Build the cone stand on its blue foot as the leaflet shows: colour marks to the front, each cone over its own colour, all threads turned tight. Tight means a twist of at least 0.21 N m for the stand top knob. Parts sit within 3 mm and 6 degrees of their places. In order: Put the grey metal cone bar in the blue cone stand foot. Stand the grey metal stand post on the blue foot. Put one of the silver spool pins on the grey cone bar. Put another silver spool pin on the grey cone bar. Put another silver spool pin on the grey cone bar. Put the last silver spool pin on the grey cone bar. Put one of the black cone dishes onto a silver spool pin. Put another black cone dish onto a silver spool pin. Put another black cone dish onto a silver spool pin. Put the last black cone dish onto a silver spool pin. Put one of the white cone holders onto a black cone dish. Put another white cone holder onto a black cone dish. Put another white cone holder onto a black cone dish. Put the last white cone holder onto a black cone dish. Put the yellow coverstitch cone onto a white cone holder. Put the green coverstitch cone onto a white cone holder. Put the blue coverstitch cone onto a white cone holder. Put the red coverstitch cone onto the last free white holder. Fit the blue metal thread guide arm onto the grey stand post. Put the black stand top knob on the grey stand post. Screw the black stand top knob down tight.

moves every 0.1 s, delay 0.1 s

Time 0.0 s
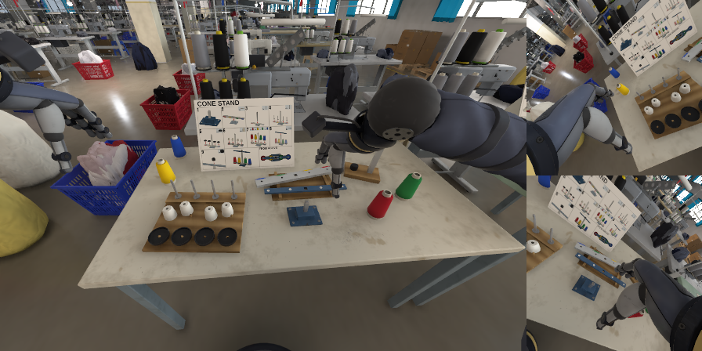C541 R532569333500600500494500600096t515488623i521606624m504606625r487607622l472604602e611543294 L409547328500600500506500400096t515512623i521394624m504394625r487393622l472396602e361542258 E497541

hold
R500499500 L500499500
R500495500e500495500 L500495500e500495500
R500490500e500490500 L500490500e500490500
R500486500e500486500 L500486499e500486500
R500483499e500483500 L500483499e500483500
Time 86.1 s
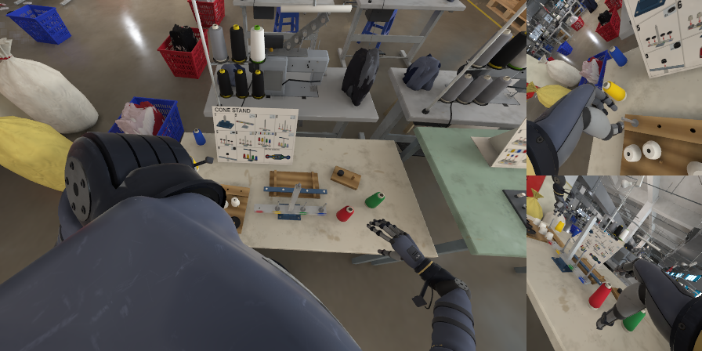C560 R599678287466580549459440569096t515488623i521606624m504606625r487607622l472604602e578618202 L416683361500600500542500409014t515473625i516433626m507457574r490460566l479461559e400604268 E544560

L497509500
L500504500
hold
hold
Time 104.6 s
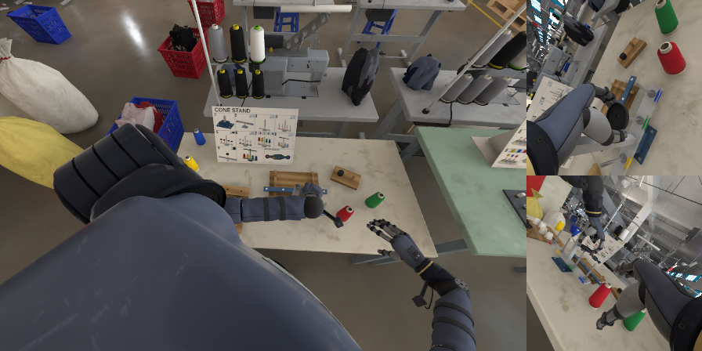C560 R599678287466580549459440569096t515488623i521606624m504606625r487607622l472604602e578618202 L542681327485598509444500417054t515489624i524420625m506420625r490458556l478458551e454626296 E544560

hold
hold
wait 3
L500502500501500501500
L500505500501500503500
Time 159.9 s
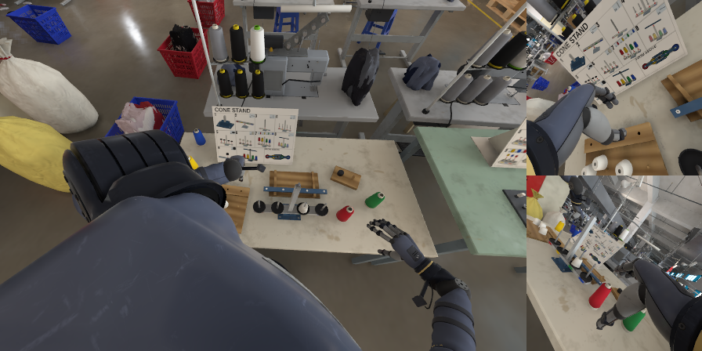C560 R599678287466580550459440568096t515488623i521606624m504606625r487607622l472604602e578618202 L468679357500600500506500400050t515486624i524421626m507421625r490460566l479461559e405607294 E544560

L465521467
L466523467500498500500
L470524469e491492473
L476525474
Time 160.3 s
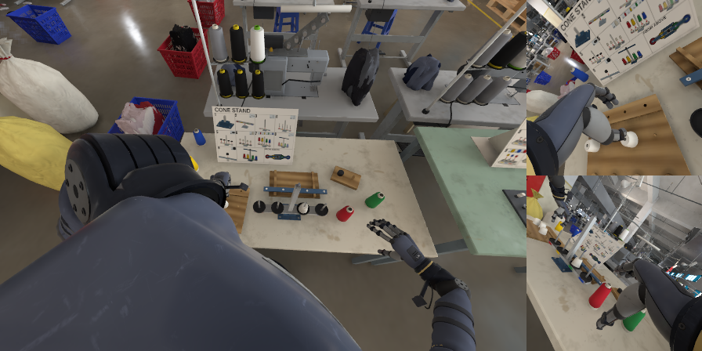C560 R599678287466580549459440568096t515488623i521606624m504606625r487607622l472604602e578618202 L453689343500600500510500400050t515486624i524421626m507421625r490460566l479461559e397601281 E544560

L483524482
L490520490499499500500
L496515496
L499510499500500500500
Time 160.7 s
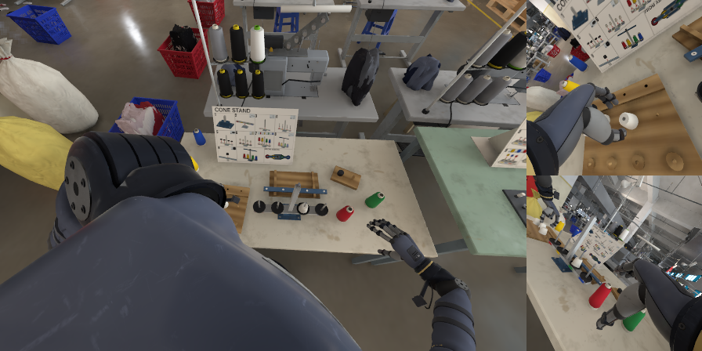C560 R599678287466580550459440569096t515488623i521606624m504606625r487607622l472604602e578618202 L447698336500600500510500401050t515486624i524421626m507421625r490460566l479461559e397601273 E544560

L500505500
hold
hold
hold
L500508500
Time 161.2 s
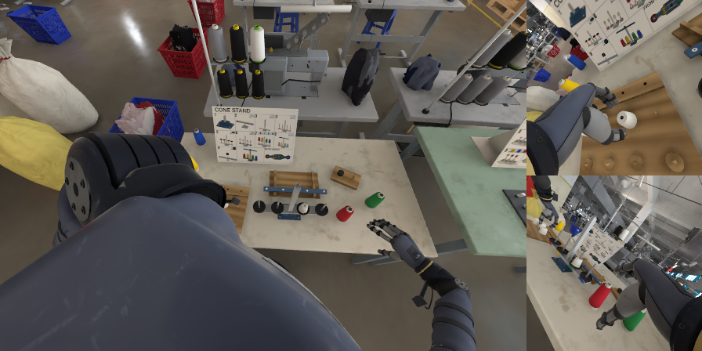C560 R599678287466580549459440569096t515488623i521606624m504606625r487607622l472604602e578618202 L447700336500600500510500400050t515486624i524421626m507421625r490460566l479461559e398602273 E544560

L501516501
L501518501
L500515500
L500510500
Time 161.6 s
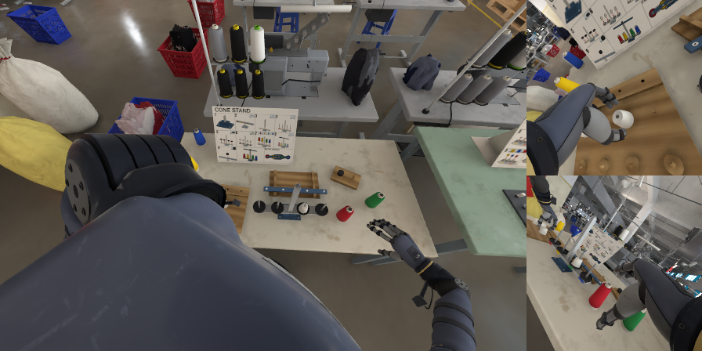C560 R599678287466580549459440569096t515488623i521606624m504606625r487607622l472604602e578618202 L447706337500600500510500400050t515486624i524421626m507421625r490460566l479461559e401606272 E544560

L500506500
hold
hold
hold
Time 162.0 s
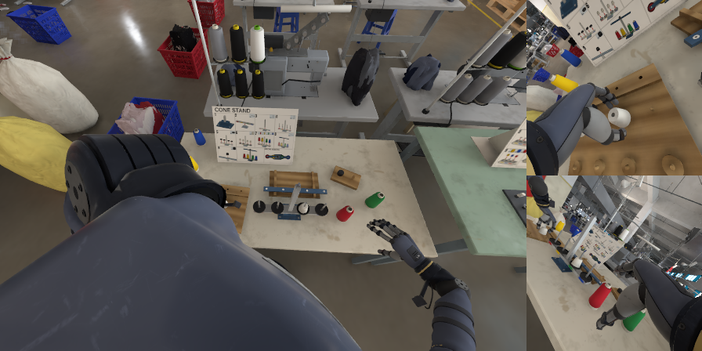C560 R599678287466580549459440569096t515488623i521606624m504606625r487607622l472604602e578618202 L447709337500600500510500400050t515486624i524421626m507421625r490460566l479461559e403607272 E544560

Lt500495500i500505500m500505500
hold
Lt500495500i500506500m500505500
Lt500495500i500506500m500505500
Lt500496500i500506500m500505500
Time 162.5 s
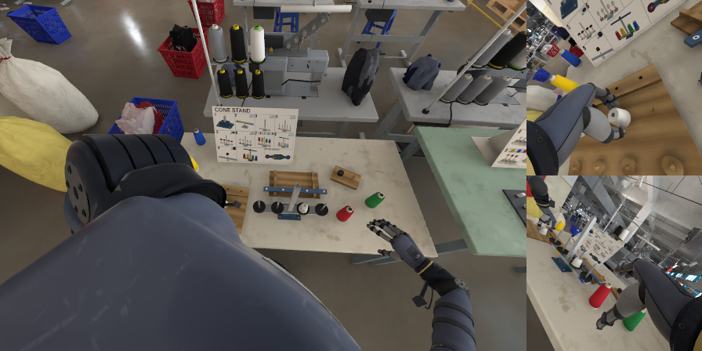C560 R599678287466580549459440569096t515488623i521606624m504606625r487607622l472604602e578618202 L447709337500600500510500401040t515481625i524427626m507426625r490460566l479461559e403607272 E544560

Lt500496500i500506500m500505500
Lt500496500i500506500m500505500
Lt500495500i500506500m500505500
Lt500500499i500501500m500502500
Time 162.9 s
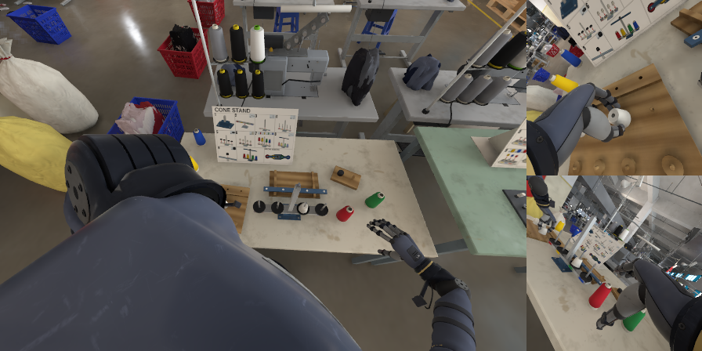C560 R599678287466580549459440569096t515488623i521606624m504606625r487607622l472604602e578618202 L447709337500600500510500400031t515478625i524433626m507432625r490460566l479461559e403607272 E544560

Lt500495499i500503499m500501499r500499499
Lt501490498i499505498m500503498r500500497l500499498
Lt501486497i499507498m499505498l501500497
L500495500r500500497l501499497
L501486500500501500500r500500497l501499497e490492503
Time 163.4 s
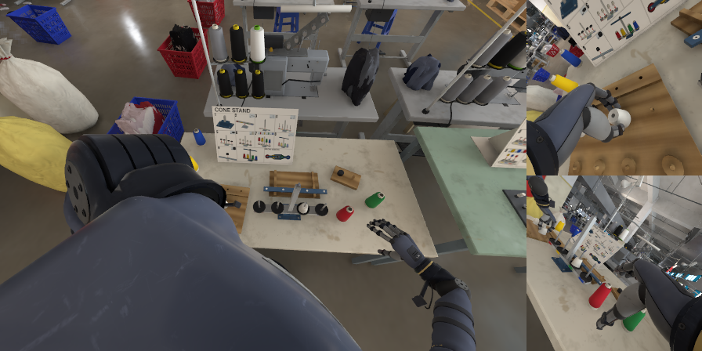C560 R599678287466580549459440569096t515488623i521606624m504606625r487607622l472604602e578618202 L447709336500600500510500400029t515477624i524434626m506433625r490460564l479461558e403607272 E544560

L506476498500503500500i499507498m500505498r500500497e486487505
L515468496500505500500r500500497l500500498e485485505
L524464495500508500500r500500497l500500498e488487507
L531464494500510500500e491491510
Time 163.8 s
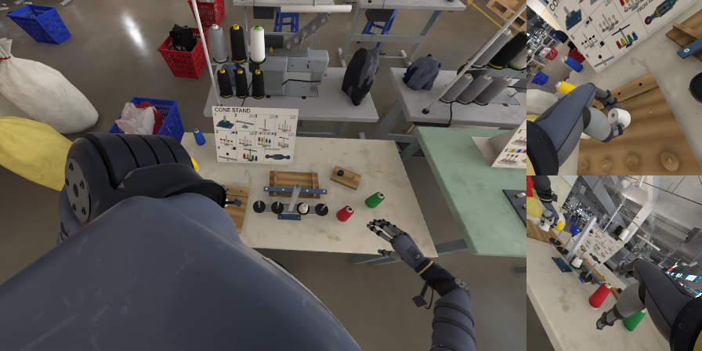C560 R600678287466580549459440569096t515488623i521606624m504606625r487607622l472604602e578618202 L450699336500600500506500400028t515476624i524434626m506433625r490460561l479460555e398603274 E544560

L536466494500511500500m500505499r500499497l500499498e495495513
L540469495500512500500e500500516
L543473495500512500500e505505517
L544476496500512500500r499499499l500499499
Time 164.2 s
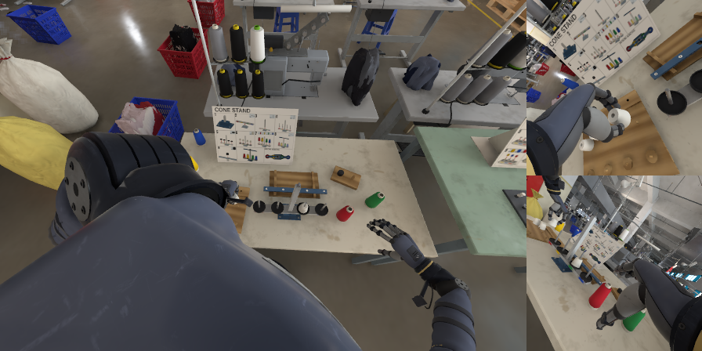C560 R599677287466580550459440568096t515488623i521606624m504606625r487607622l472604602e578618202 L466684333500600500489500401028t515476624i524434626m506433625r490459557l479459552e396600279 E544560

L546480496500511500500
L548483496499511500500
L549487496499510500500r500498499l500500499
L550492496500509499500
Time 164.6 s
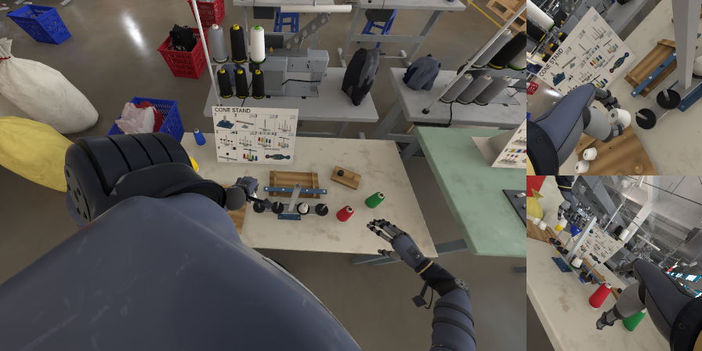C560 R599678287466580549459440569096t515488623i521606624m504606625r487607622l472604602e578618202 L486675331500600500472500404028t515476624i524434626m506433625r490459557l478458552e403607286 E544560

L547497496500508499500e532522511
L540502496500506500500e531518509
L530506496500504500500
L519509497
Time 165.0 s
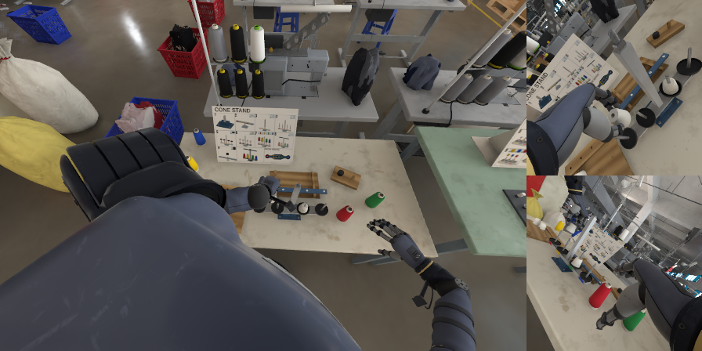C560 R599678287466580549459440569096t515488623i521606624m504606625r487607622l472604602e578618202 L506673329500600500461500408028t515476624i524434626m506433625r490457556l478458551e417616290 E544560

L510509498500501499500
L503507499
L500504500
hold
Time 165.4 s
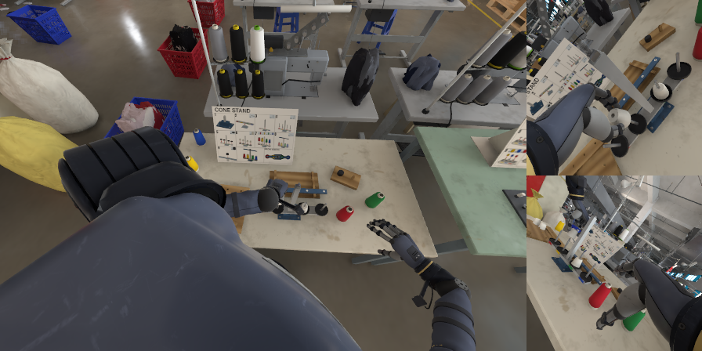C560 R599678287466580550459440569096t515488623i521606624m504606625r487607622l472604602e578618202 L511677329500600500459500409028t515476624i524434626m506433625r490457556l478458551e422619290 E544560

hold
L499500500
hold
hold
L500500500
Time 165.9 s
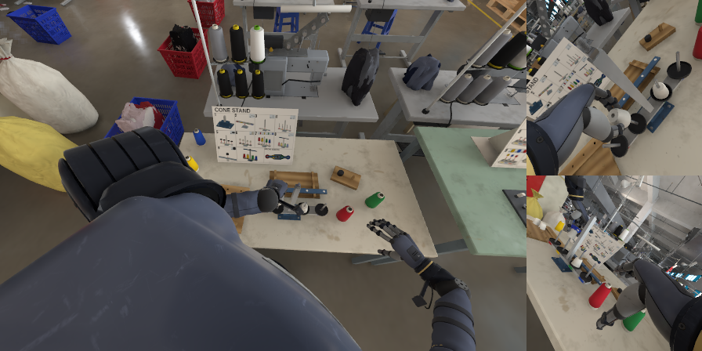C560 R599678287466580550459440569096t515488623i521606624m504606625r487607622l472604602e578618202 L511677328500600500459500409028t515476624i524434626m506433625r490457556l478458551e422619289 E544560

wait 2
L501504500500500501500
L502508500
L501508500501500501500
L500508500
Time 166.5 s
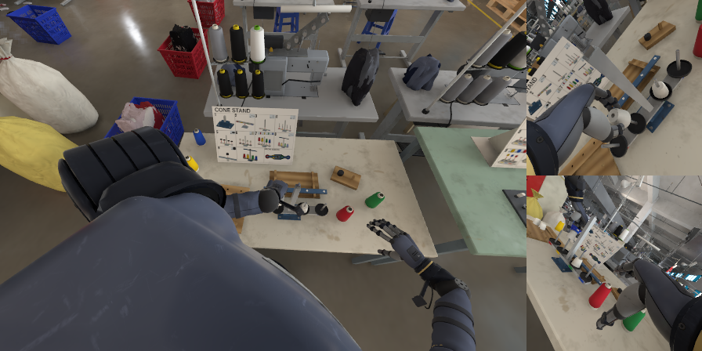C560 R599678287466580550459440569096t515488623i521606624m504606625r487607622l472604602e578618202 L512679329499600500459500409028t515476624i524434626m506433625r490457556l478458551e423620289 E544560

L500511500
L500514500
L500520500
L500524500
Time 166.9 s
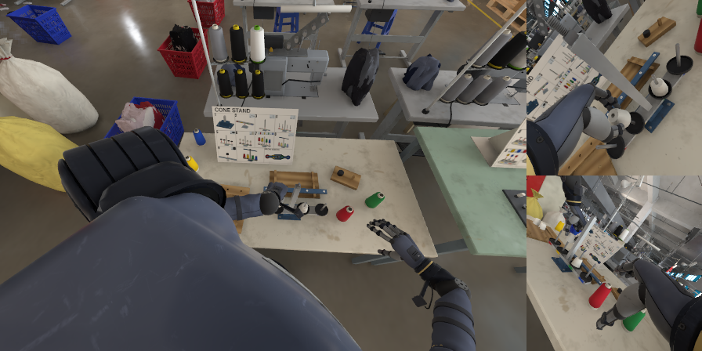C560 R599678287466580550459440569096t515488623i521606624m504606625r487607622l472604602e578618202 L512684329499600501459500409028t515476624i524434626m506433625r490457556l478458551e424620288 E544560

L500525500
L500522500e506503501
L500517500
L500513500
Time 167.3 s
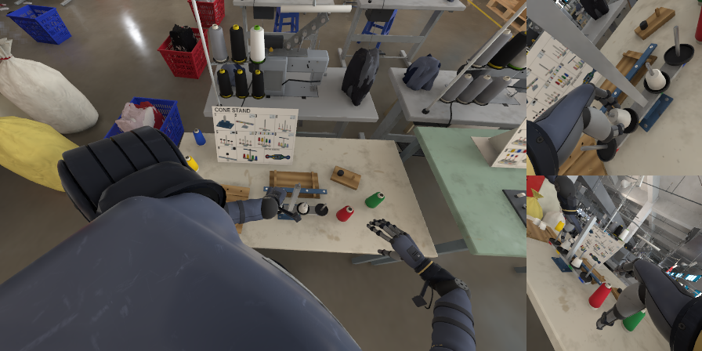C560 R599678287466580550459440569096t515488623i521606624m504606625r487607622l472604602e578618202 L512695329499600501459500409028t515476624i524434626m506433625r490457556l478458551e427622287 E544560

L500509500
L500506500
hold
hold
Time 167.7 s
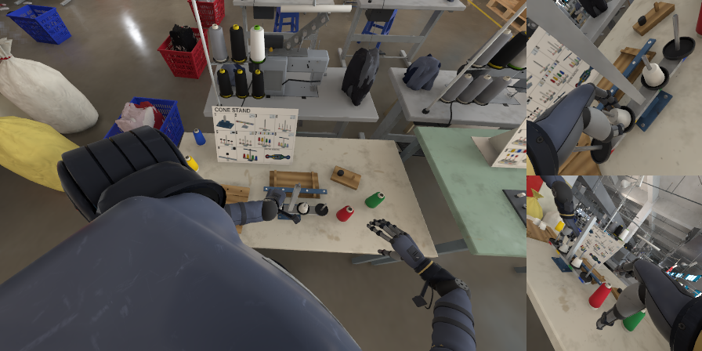C560 R599678287466580549459440569096t515488623i521606624m504606625r487607622l472604602e578618202 L512699329499600501459501409028t515476624i524434625m506433625r490457556l478458551e429622287 E544560

hold
Lt501491499i499506499m500504499
Lt500497500i500502500m500501500
Lt500501500i500499500m500499500
Lt500502500i500498500m500498500
Lt500503500i500496500m500496500
L500500500t500504500i500496500m500495500
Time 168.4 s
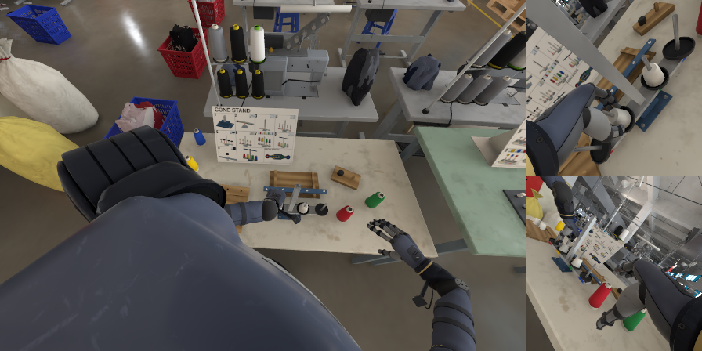C560 R599677287466580550459440569096t515488623i521606624m504606625r487607622l472604602e578618202 L512699329499600501459501409032t514479624i524432626m506431625r490457556l478458551e429622287 E544560

Lt500509500i500488500m500490500r500502504l501501504
Lt501506500i500490500r500501503l500501503
Lr500502507l501502506
Lr500500504l500501503
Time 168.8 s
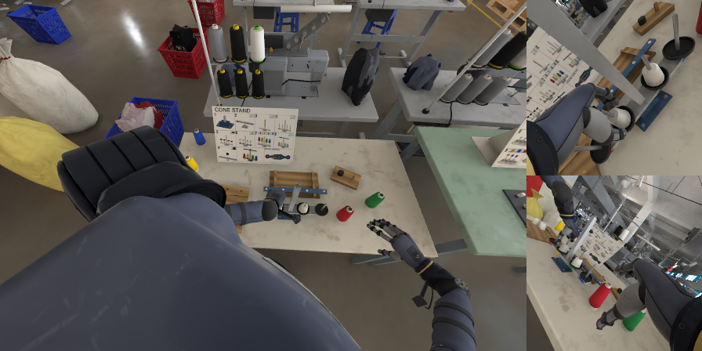C560 R599677287466580550459440569096t515488623i521606624m504606625r487607622l472604602e578618202 L512699329499600501459501409050t515486624i524421626m506422625r490458559l478459554e429622287 E544560

Lr500500504l500500503
Lr500500502l500500502
Lr500500502
hold
L500498500r500500502l501500501
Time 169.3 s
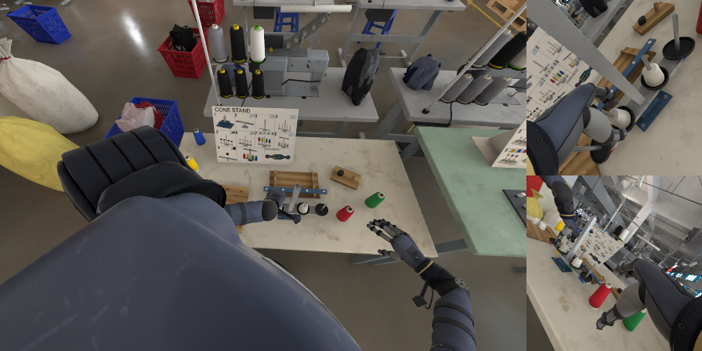C560 R599677287466580549459440569096t515488623i521606624m504606625r487607622l472604602e578618202 L512699329499600501459501409051t515486624i524420626m506421625r490459564l478460558e429622287 E544560

L500490500r500501501
L499481500r500501501
L499472500l500500501
L499468500
